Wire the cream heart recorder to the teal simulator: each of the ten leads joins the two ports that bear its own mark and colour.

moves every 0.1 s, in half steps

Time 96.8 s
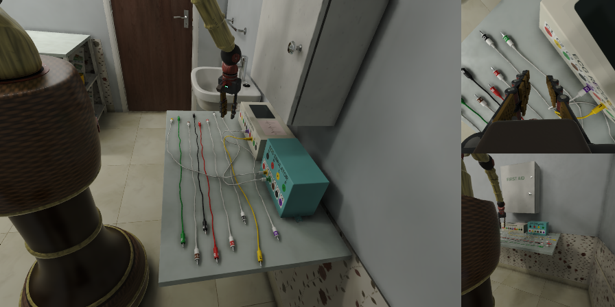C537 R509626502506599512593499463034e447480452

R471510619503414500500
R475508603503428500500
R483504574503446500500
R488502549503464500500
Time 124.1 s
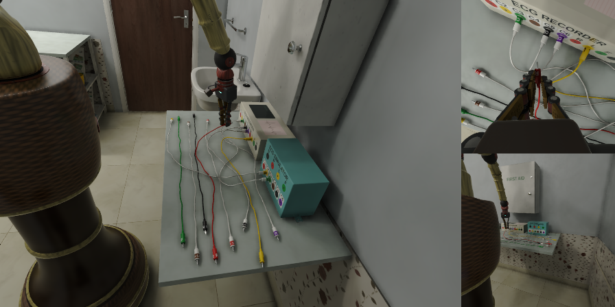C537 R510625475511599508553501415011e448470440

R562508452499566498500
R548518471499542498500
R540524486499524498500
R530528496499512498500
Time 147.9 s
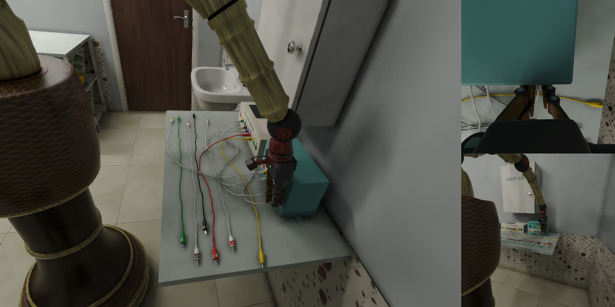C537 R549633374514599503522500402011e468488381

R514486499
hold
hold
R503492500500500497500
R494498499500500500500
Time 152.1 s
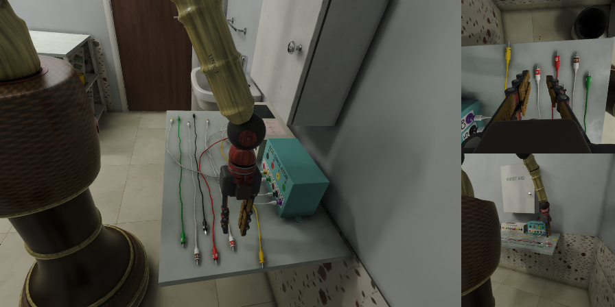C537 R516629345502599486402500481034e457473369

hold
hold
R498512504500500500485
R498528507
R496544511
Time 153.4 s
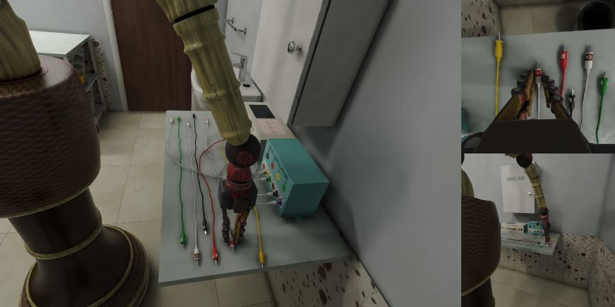C537 R516643347502599486402499482019e461485369

R497498500500500500481
hold
hold
hold
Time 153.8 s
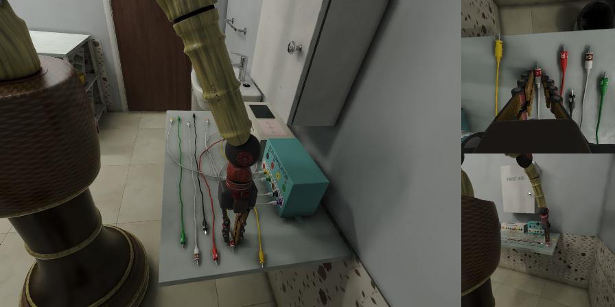C537 R516643346502599486402500482016e461485369

hold
hold
hold
hold
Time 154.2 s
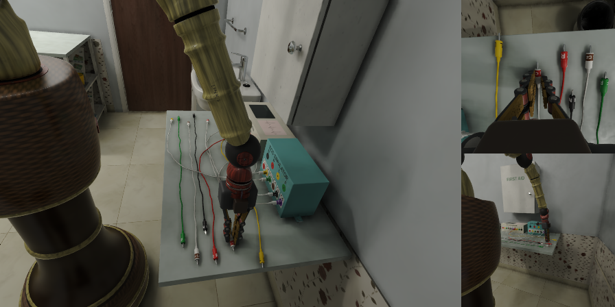C537 R516643346502599486402499482011e461485369

hold
hold
R496474508500498500500
R498448520500494500500
R505422545499478498500
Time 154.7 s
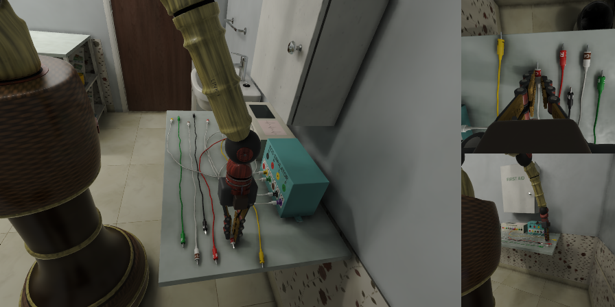C537 R516641347502599486402500481011e460481370

R507420572500458500500
R515434601500436500500
R519456619501424502500
R522478629501416502500
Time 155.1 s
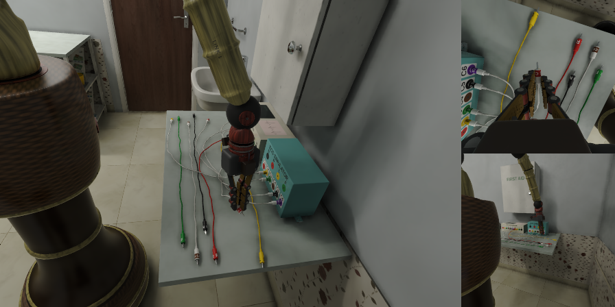C537 R519626366508599488417500444011e457469381

R524488630500412500500
R522496632500412500500
R522500632503412500500
R520500629503414500500
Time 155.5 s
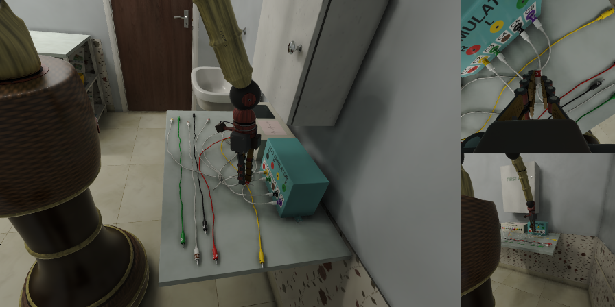C537 R524626392512599494463499407011e459468395

R522500622502418499500
R519504603502432499500
R522510580503448500500
R522518552503466500500
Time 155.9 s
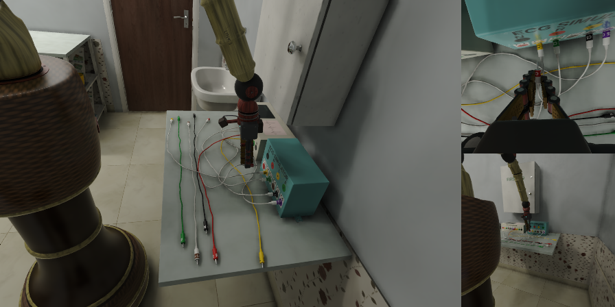C537 R529627413513599500510499401011e460471405

R524524532502480499500
R523524515
R518522509
R511512504
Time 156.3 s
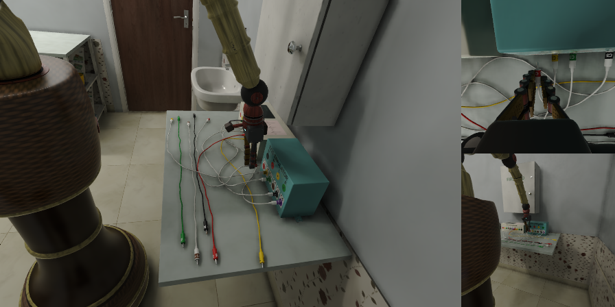C537 R533632417513599502519500402011e463478407

hold
hold
R497494500500498500500
R497496500
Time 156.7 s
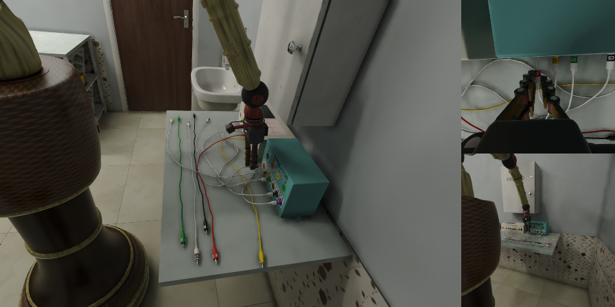C537 R534633417513599502520500402011e464479407

hold
hold
hold
hold
R501496502
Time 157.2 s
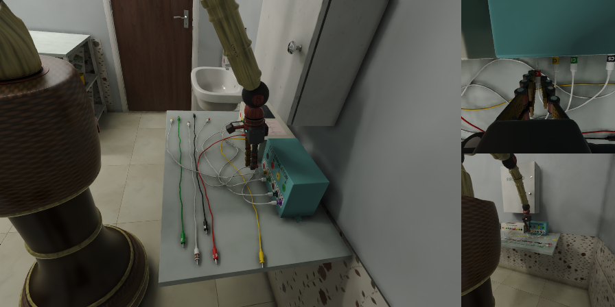C537 R534633417513599502520500402011e464479407

R507496502500498500500
R510496502
R510496502
R507496502
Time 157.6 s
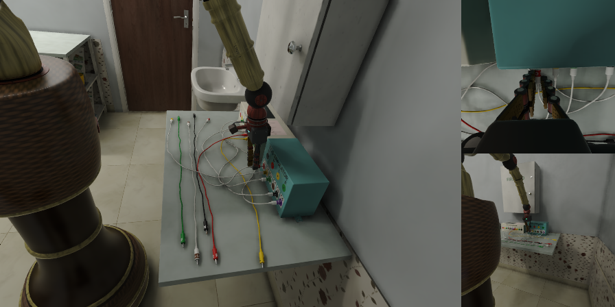C537 R537633418513599503521500402011e464480407

R504494502
R505494503
R507494502500500497500
R511494504
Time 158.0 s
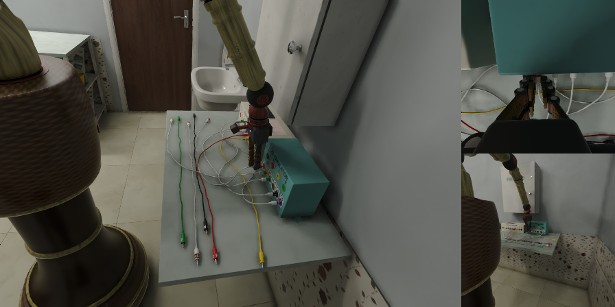C537 R537633418513599502521500402011e465481407

R513492503
R514490504
R514490504502500496500
R515488503501500494500
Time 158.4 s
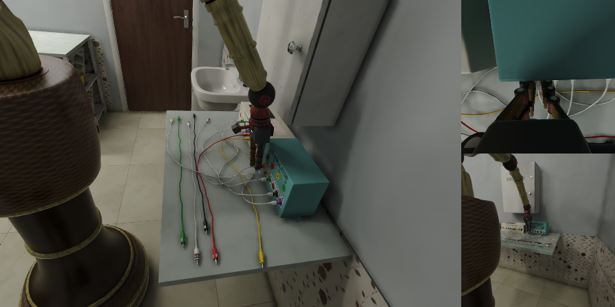C537 R539633418513599503521500402011e465482407

R518486503
R519484505499500493500
R522482505501500492500
R522482505
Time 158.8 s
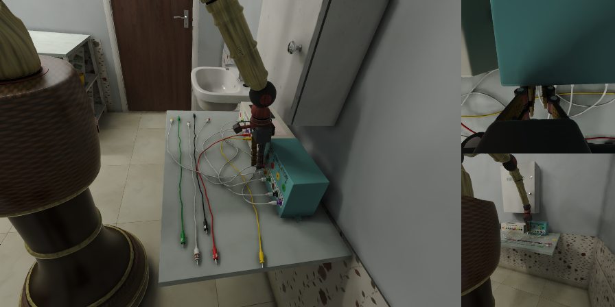C537 R540633418513599502521499402011e465482407

R515484503502500493500
hold
hold
R504490502500500497500
R494496499500500500500
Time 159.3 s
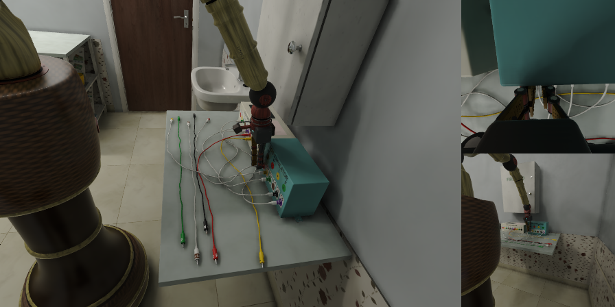C537 R540633418513599503521500402011e465482407

R492498499
hold
hold
R492498499500500503510
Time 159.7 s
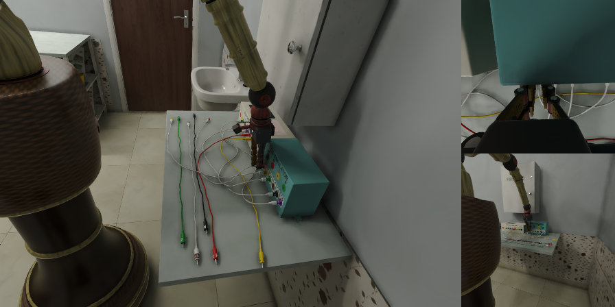C537 R540633418514599503521500402011e465482407

R492498499500500503508
hold
hold
hold
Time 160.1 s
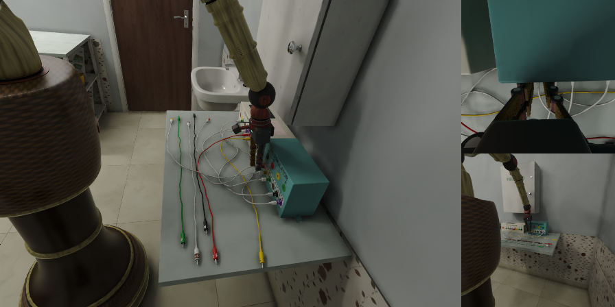C537 R539633418513599503521500402021e465482407

hold
hold
hold
hold
hold
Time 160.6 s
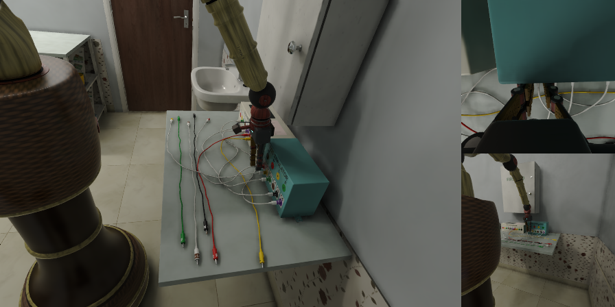C537 R539633418513599503521500402019e465482407

R489470496
R477448485500506500515
R461442452499526498500
R442462413500546500500
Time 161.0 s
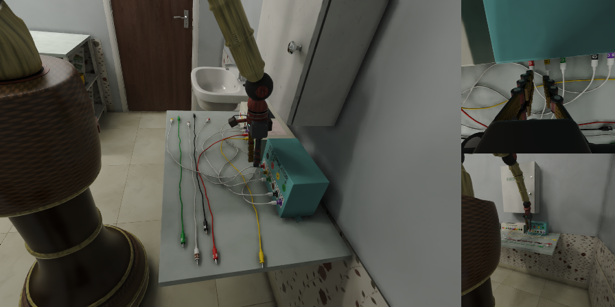C537 R536626415513599502514500401019e462474405

R435482385500560500500
R437492378500566500500
R436502377498566501500
R434506378498566501500
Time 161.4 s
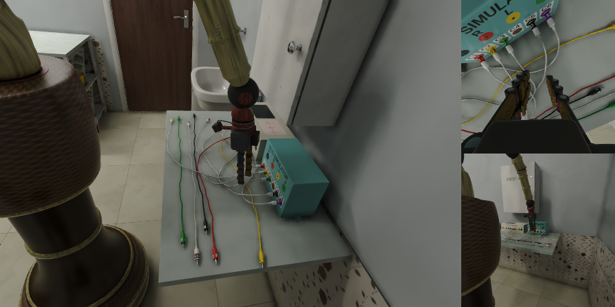C537 R521624388513599496466500406034e458466393

R434506378498568501500
R434506378498568501500
R436504377498568501500
R433506377498566501500
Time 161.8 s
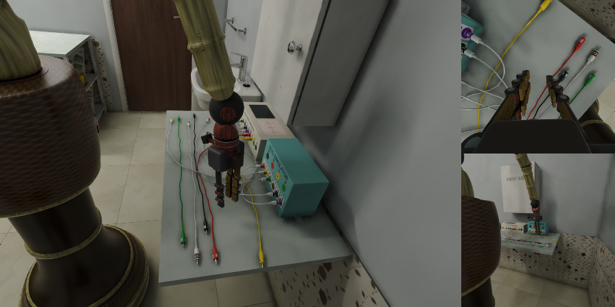C537 R510626367510599491431500427034e454465380

R436506377498566501500
R435506382498564501500
R444504393497558500500
R452504410497550500500
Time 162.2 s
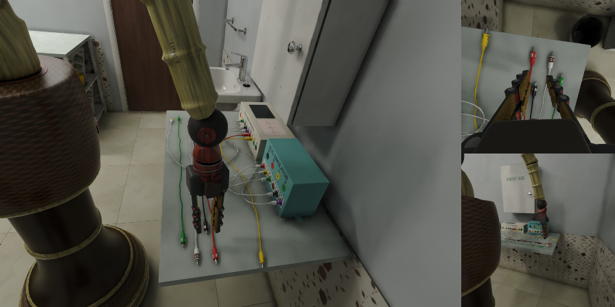C537 R497628341505599488406500467034e449466366

R465502435498536501500
R476500458498524501500
R488498479497512500500
hold
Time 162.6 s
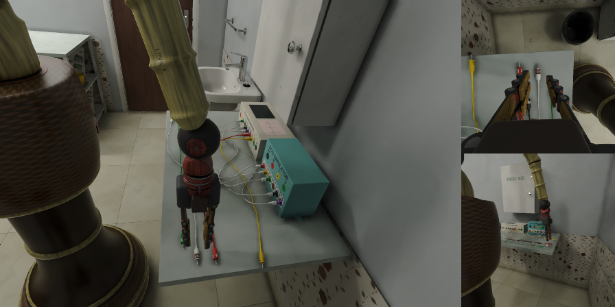C537 R492629334503599487402500482034e446467360

hold
hold
hold
R497512503500500500485
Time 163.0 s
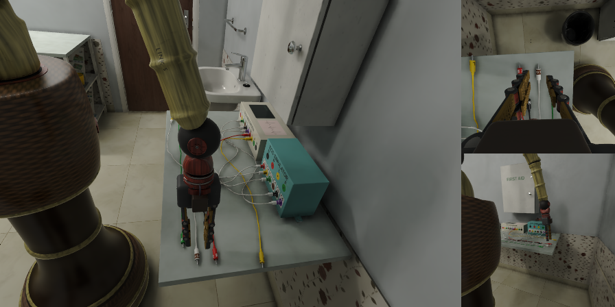C537 R493629334503599486402500482034e446467361

R495530507
R494546512
R496546511
R496540508
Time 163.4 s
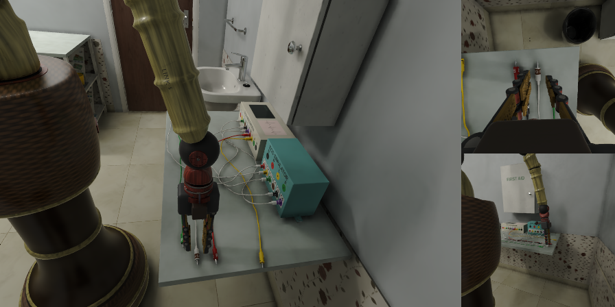C537 R492637335502599486402499482031e449473361

R498532504
R498522501
R496516501
R497506500
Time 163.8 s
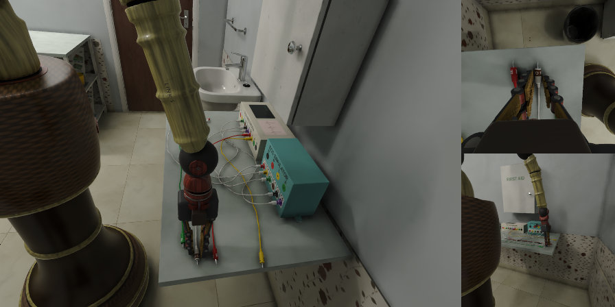C537 R492643336502599486402500482019e450479360

hold
hold
R497500500500500500481
hold
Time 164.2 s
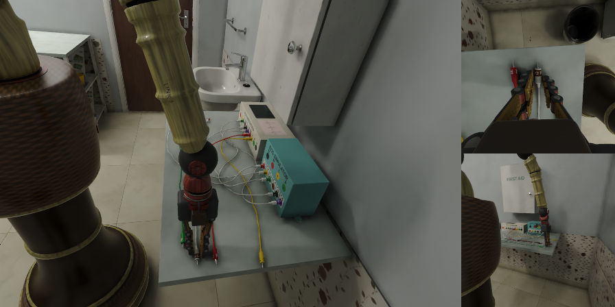C537 R492643336503599486402500482019e450479360

hold
hold
hold
R496498501
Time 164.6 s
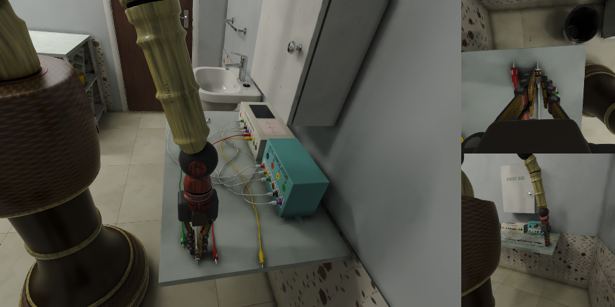C537 R493643335503599487402500482011e450479360

hold
hold
hold
hold
R496474508498498501500
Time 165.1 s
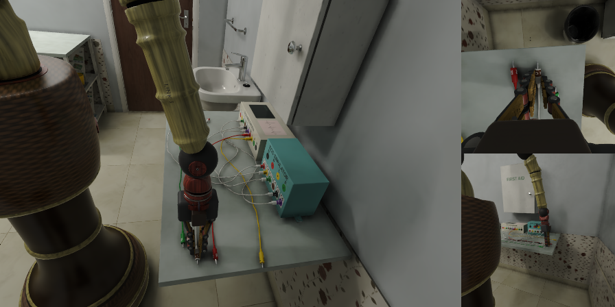C537 R492643336503599486402500482011e450479360

R501448517498492501500
R520424538500476500500
R538420559500458500500
R557434580500438500500
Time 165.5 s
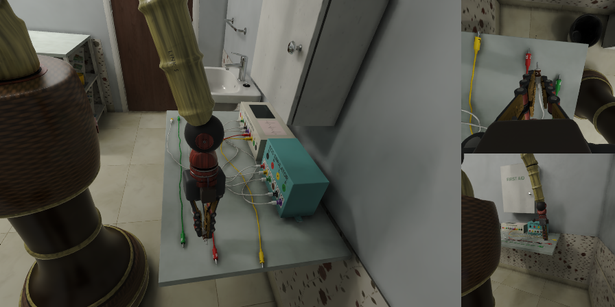C537 R497629344506599486407500462011e449468366

R571456594501422502500
R581476602501412502500
R583488605503410500500
R582496606502410499500
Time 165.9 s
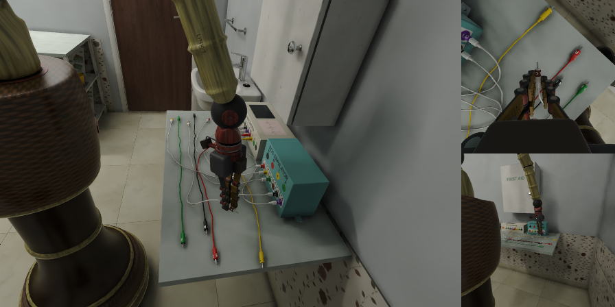C537 R511625361510599491438499421011e454465377

R580498605502410499500
R576498600502412499500
R573498596503418497500
R563504578503434497500
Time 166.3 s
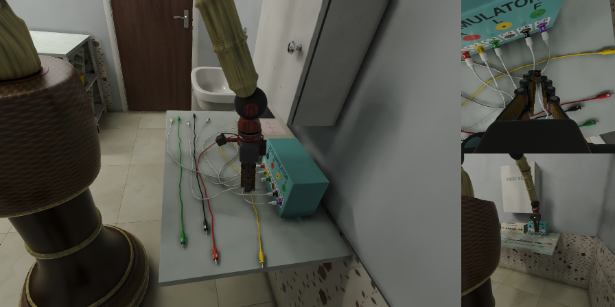C537 R528626383513599499499499400011e460469386

R552510558503450497500
R540518537502470499500
R533522525500482497500
R527524514500492497500
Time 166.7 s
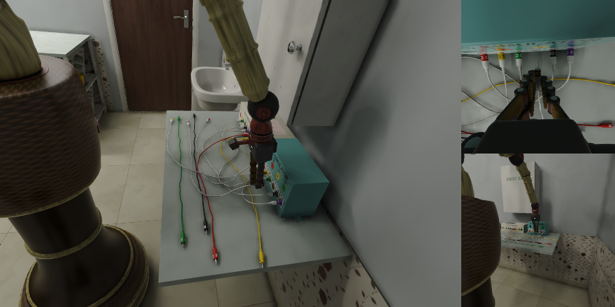C537 R537631390513599502519500402011e464477390

R519520508
R510512502
hold
hold
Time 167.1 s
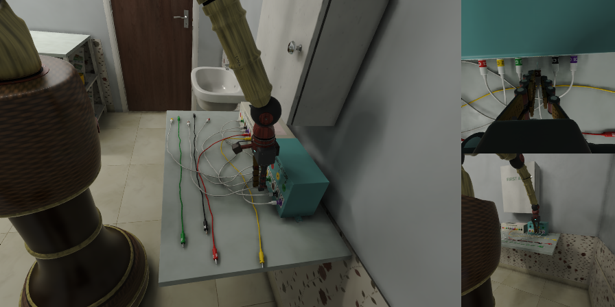C537 R539633391514599502519500402011e466481390

hold
R498496501500498500500
R504496502
R508496504
